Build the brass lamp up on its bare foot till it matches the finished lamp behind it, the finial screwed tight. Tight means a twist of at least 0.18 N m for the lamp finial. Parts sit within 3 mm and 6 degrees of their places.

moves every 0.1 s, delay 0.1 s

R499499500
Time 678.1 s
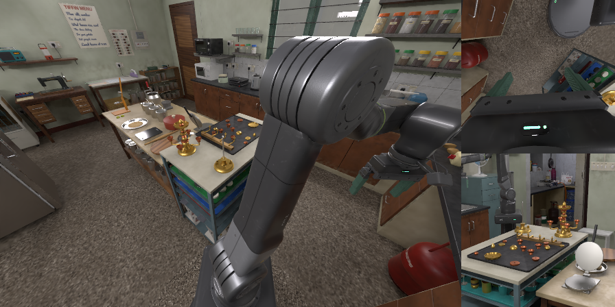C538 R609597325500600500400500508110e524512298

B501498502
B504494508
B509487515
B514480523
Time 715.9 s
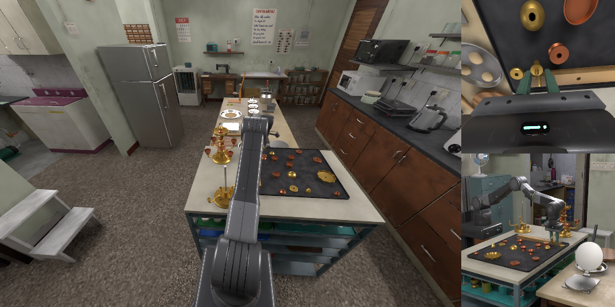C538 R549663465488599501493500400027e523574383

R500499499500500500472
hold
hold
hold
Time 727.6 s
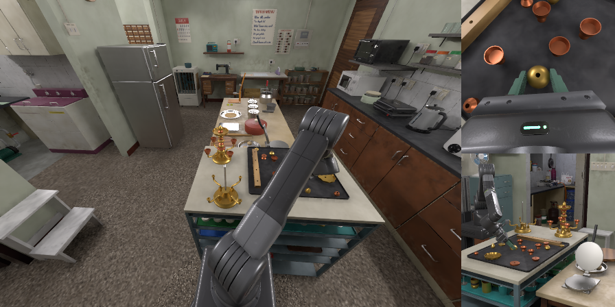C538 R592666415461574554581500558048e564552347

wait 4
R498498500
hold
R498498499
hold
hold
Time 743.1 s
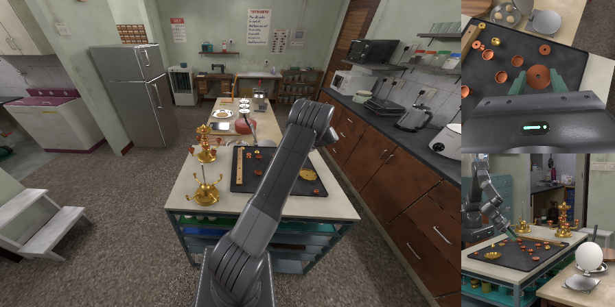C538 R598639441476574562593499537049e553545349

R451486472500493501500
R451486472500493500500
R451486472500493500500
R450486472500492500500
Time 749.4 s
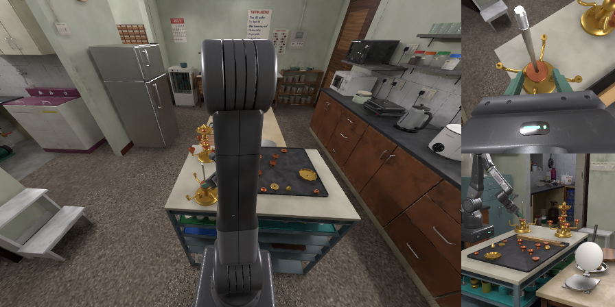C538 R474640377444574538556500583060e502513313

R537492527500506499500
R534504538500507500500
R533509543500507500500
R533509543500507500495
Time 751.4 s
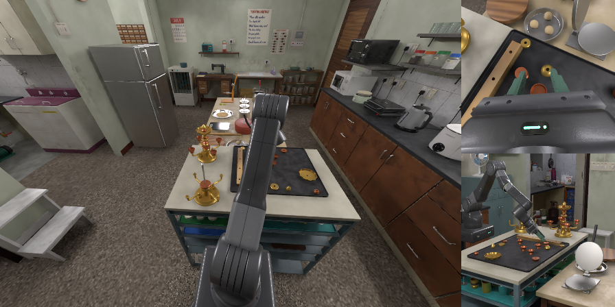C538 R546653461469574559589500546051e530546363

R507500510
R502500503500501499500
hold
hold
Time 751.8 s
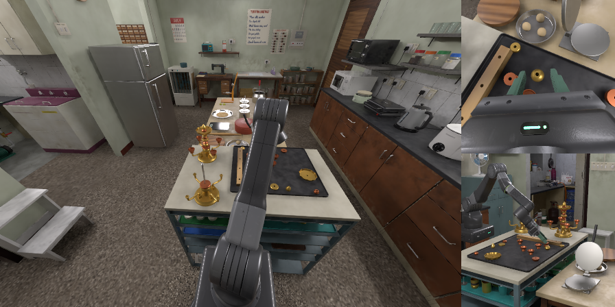C538 R549654466471574560590500544051e532551366

hold
hold
R498498498
hold
hold
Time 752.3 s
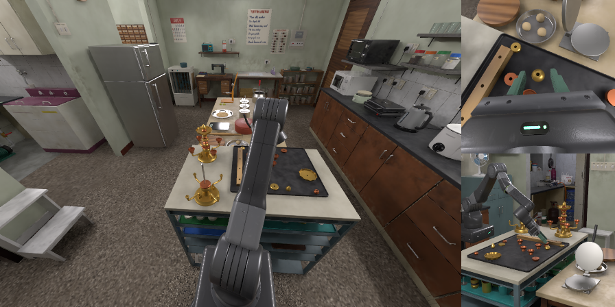C538 R549654465471574560590500544051e531550366

hold
R497514502
R495529506
R495530507
R496520505
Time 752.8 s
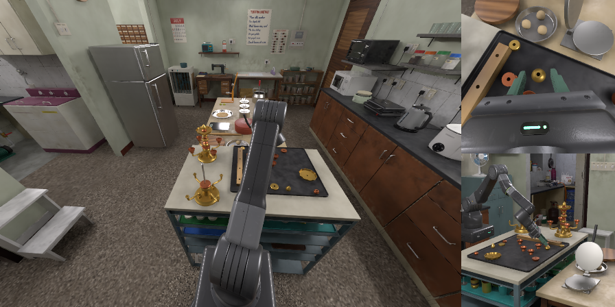C538 R548660467471574560590500544051e532554369

R498509501
hold
R500499499
R499499499500500500460
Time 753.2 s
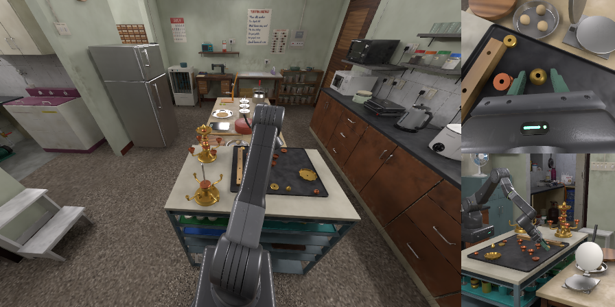C538 R547666468471574560590500544051e532558371

R499499499500500500460
R499499499500500500460
hold
R500499499500500500465
hold
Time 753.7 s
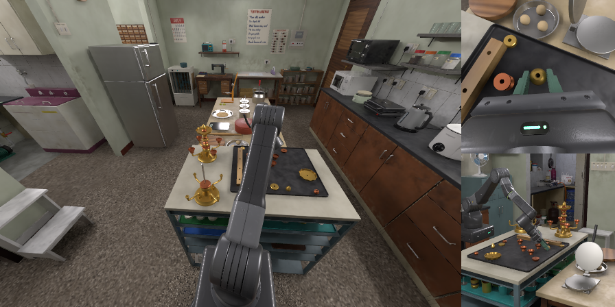C538 R547666468471574560590500544035e532558371

hold
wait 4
R499481499
R498462498
R494451493501498500500
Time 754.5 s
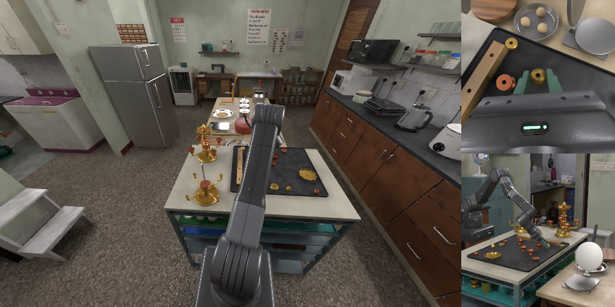C538 R547661468471574560590500544034e532556370

R489451487500495500500
R480458476500492500500
R472468465500488500500
R467476459500486500500
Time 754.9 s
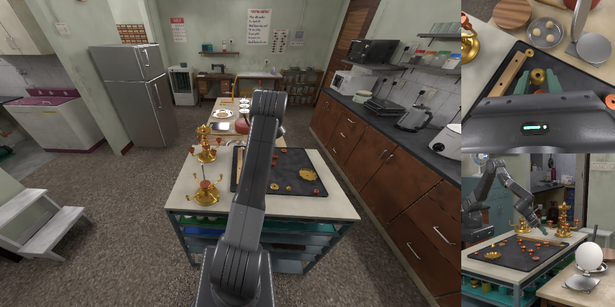C538 R541642460466574558586499551034e528543360

R465479457500486500500
R464480456500485501500
R465481456499485501500
R466481456499485500500
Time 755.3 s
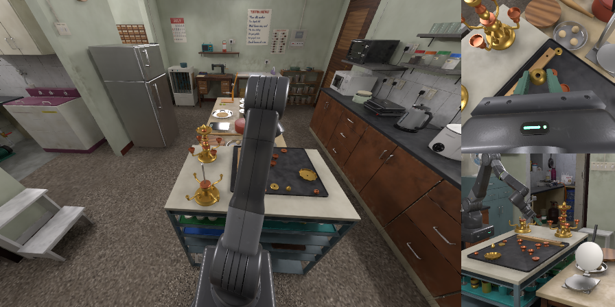C538 R526633442454574550573499568034e522531348

R465481456500485500500
R465480455500485500500
R466481455499485500500
R466481455499485500500
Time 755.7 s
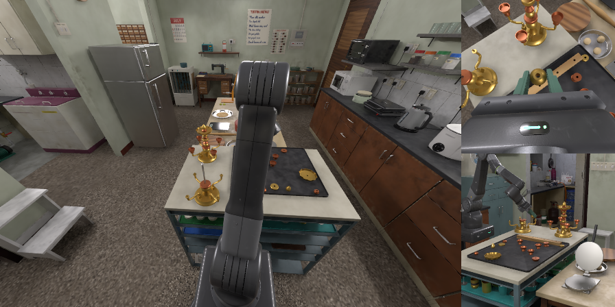C538 R511625424445574539557499582034e516522335

R466481456500485500500
R466480456500485501500
R466480455500485501500
R466481455500485500500
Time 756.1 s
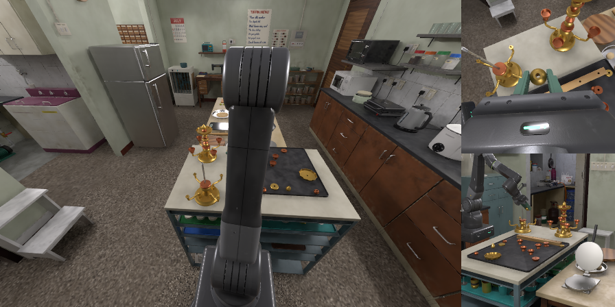C538 R497617405438574526538499593034e510516321

R466481455499485500500
R467481456499485500500
R469482458500486500500
R475485466500489501500
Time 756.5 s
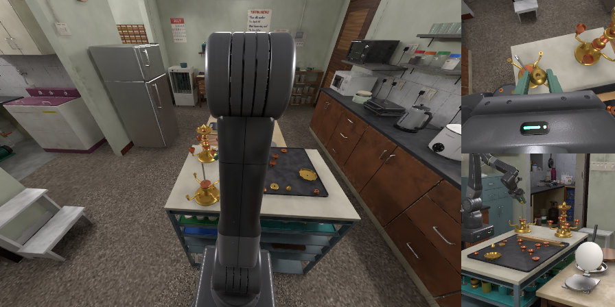C538 R482609386435575512517499599034e506512306

R483489477500492501500
R491495488
hold
hold
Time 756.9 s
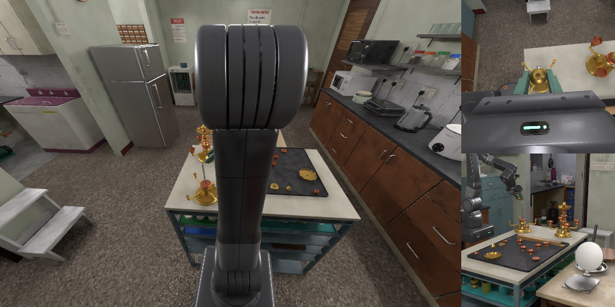C538 R476605378433574506508499600034e504510296

R501499500500499500500
hold
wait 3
R500500500
hold
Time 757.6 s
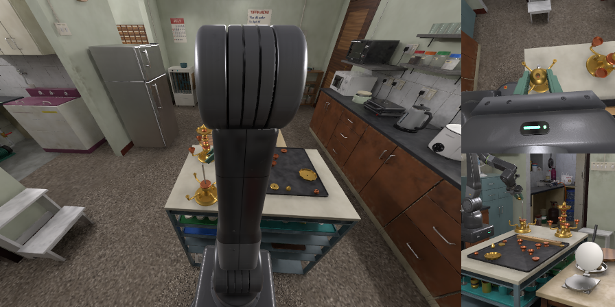C538 R476605378433574505507499600034e504510297

R500500500
hold
hold
R492501500
R484502501
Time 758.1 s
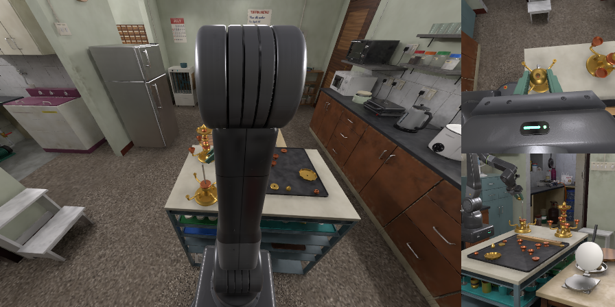C538 R476605378433574505507499600034e504510297

R482503501
R484503501
R489503501
R495505500
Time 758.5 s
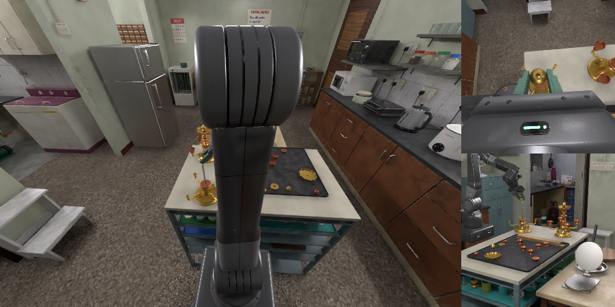C538 R469607379433574505507499600034e503510298

R499507499
R500510499
R500517499
R500524500
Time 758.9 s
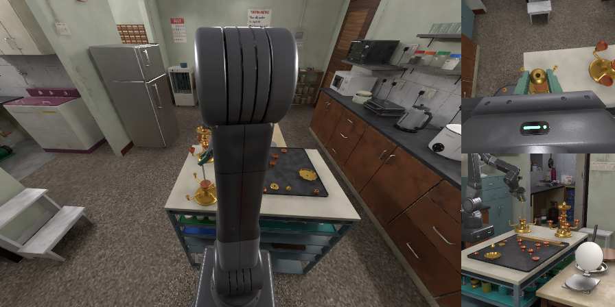C538 R468610379433574505507499600034e503511300

R501530500
R501535500
R500536499
R500536499
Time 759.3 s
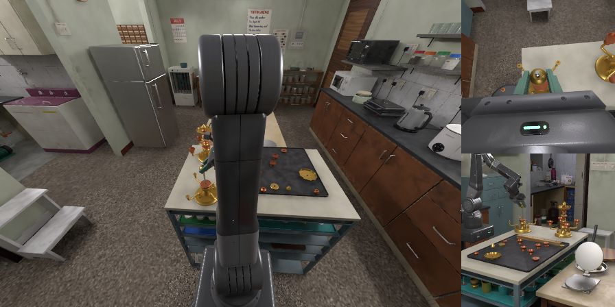C538 R468623379433574505507499600034e502512310

R501535499
R501534499
R501527499
R500519499
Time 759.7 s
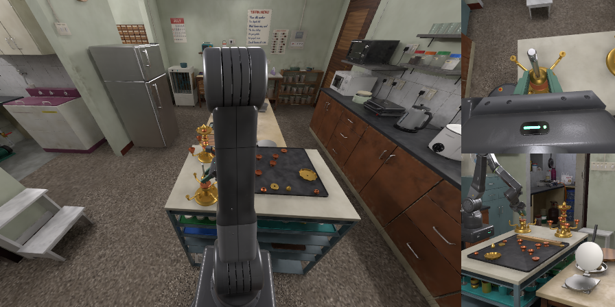C538 R468638379433574505507500600034e501517324

R500509499
hold
hold
R500500499499500500515
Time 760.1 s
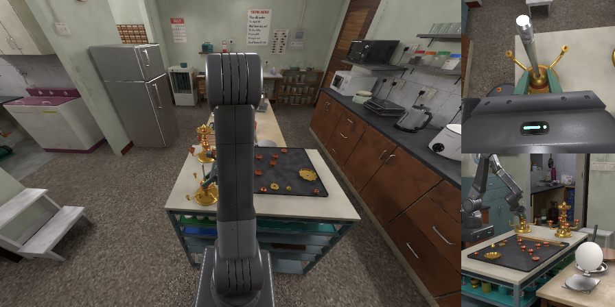C538 R468644379433574505507499600034e501519329

R500500499499500500514
hold
hold
hold
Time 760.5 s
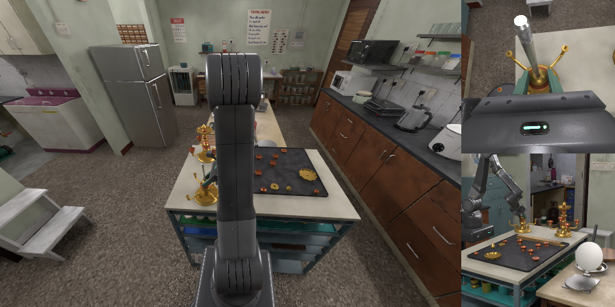C538 R468644379433574504507500600047e501519329

hold
R502498499
R511488499
R522477500
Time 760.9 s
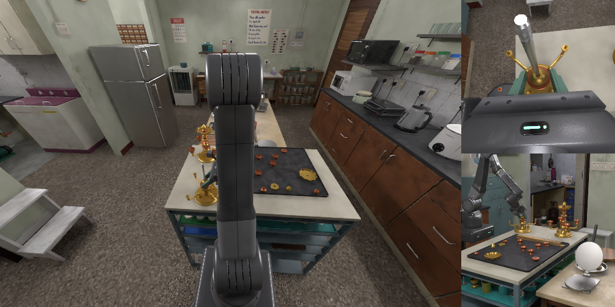C538 R468643378433574504507500600048e501519329

R531475507
R536480517
R535493529
R532505537
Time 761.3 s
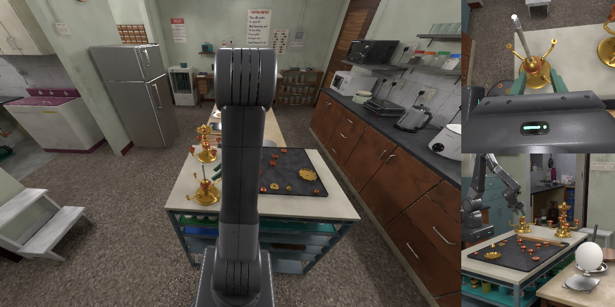C538 R482634384433574505507500600048e506516324

R529511541
R528511541
R528511540
R528511540
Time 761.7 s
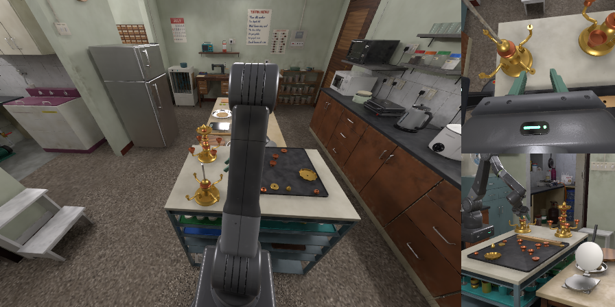C538 R495638401433574504506501600048e512523338

R528511540
R528511540
R528511540
R528511540
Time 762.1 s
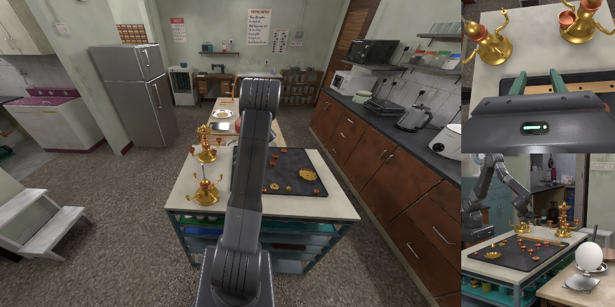C538 R508643419433574504506501600048e519534352

R528511540
R528511540
R528511540
R527511540501501500500
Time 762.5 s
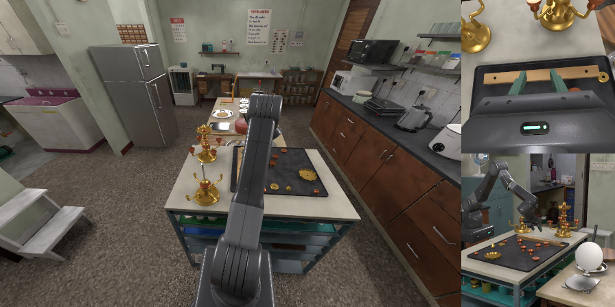C538 R520648437433574504506501600048e526547365

R527510539
R526510537
R520508529
R513505519
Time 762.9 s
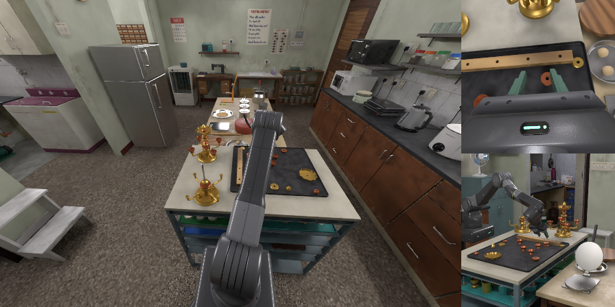C538 R532653454433574504507500600048e533564375

R506501509
hold
hold
hold
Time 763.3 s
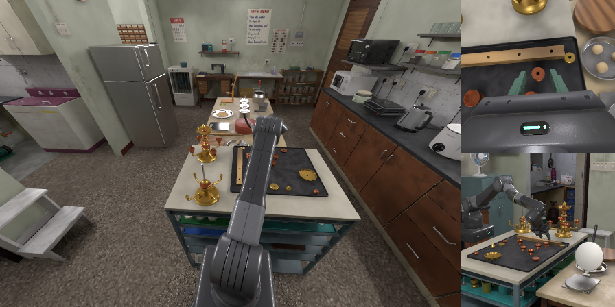C538 R535654458433574505507500600048e535571378

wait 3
R499498499
hold
R499499499
hold
hold
R494515498
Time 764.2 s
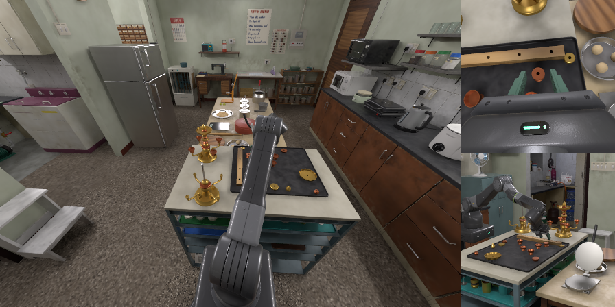C538 R535654458433574505507500600048e535571378

R490529498
R490530499
R493520500
R496510499
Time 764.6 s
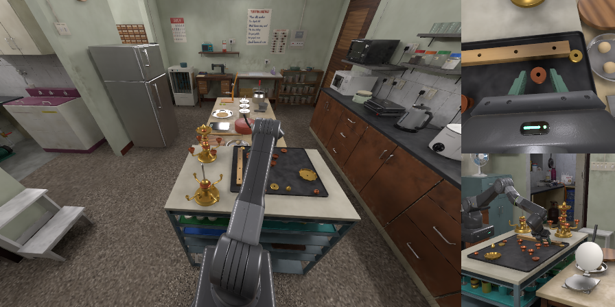C538 R532663457433574505507500600048e534575380

R498502499
hold
R499499499500500499460
R499499499500500499460
